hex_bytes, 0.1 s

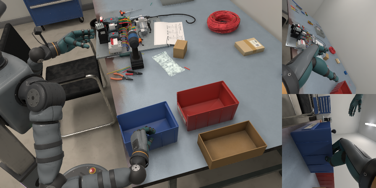R -50 798 501, 53 62 59, -51 -32 80, 0, tips 15 38 124, 22 50 125, 4 52 124, -13 52 122, -28 51 109. L -283 528 845, 99 12 -1, -1 -3 -100, 96, tips 15 12 123, 21 -106 124, 4 -106 125, -13 -107 122, -28 -104 102. Camera 906, -8 73 68, 99 11 0

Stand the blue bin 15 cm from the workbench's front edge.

7BC8187C4800800800FFF800800800800800800800800800800800800800800800800800800800800800000800800800800800800800800800800800800800800800
